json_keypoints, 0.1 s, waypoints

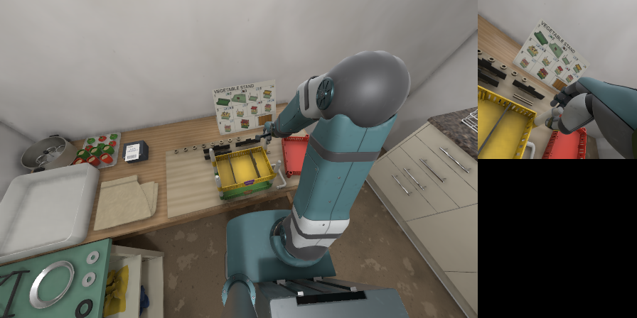R 518 -3 259, 0 0 -100, 100 -4 0, 23, tips 14 28 124, 24 67 126, 6 66 125. Base. Head -4 58. Camera 10 169 895, 53 -3 -84, -6 -100 0
{"arm": {"points": [517.8, -3.7, 378.8, 496.5, -2.5, 258.7, 539.7, -4.4, 258.8], "thumb": [14.5, 28.0, 124.5], "index": [24.0, 66.7, 125.7], "middle": [6.0, 65.8, 125.4]}, "base": [0.0, 0.0, 0.000], "head": [-0.064, 1.006]}

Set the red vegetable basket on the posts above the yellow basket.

{"arm": {"points": [517.2, -13.3, 418.8, 495.8, -12.6, 298.7, 539.1, -14.3, 298.8], "thumb": [14.6, 27.7, 124.5], "index": [24.0, 66.8, 125.7], "middle": [6.0, 65.9, 125.3]}, "base": [0.2, 0.0, 0.000]}
